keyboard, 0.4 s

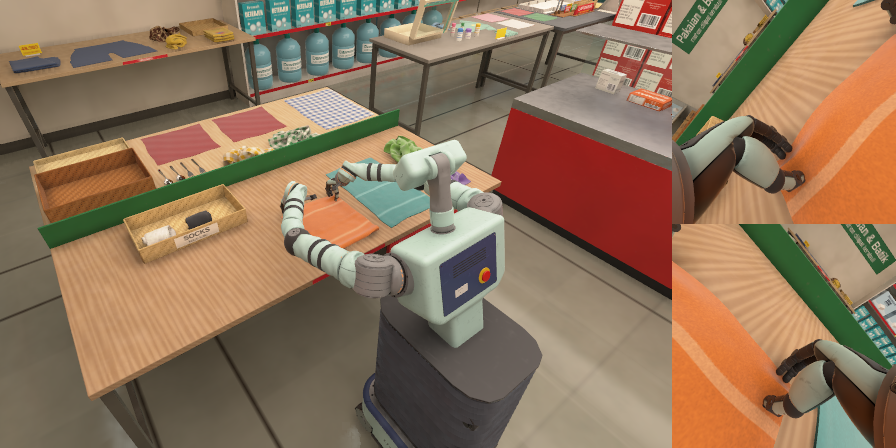R -13 1050 1450, 0 100 0, -58 0 81, 29, tips 13 17 104, 18 59 105, 4 58 105. L -194 1050 1317, 0 100 1, 58 1 -82, 27, tips 13 -18 104, 18 -58 105, 4 -57 106. Base. Camera 1814, 0 64 77, 100 0 0

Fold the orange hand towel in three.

R> d3 s3 x12 thumb 0 4 0 index 0 -5 0 middle 0 -5 0 L> d3 s3 x14 thumb 0 -5 0 index 0 6 0 middle 0 6 0
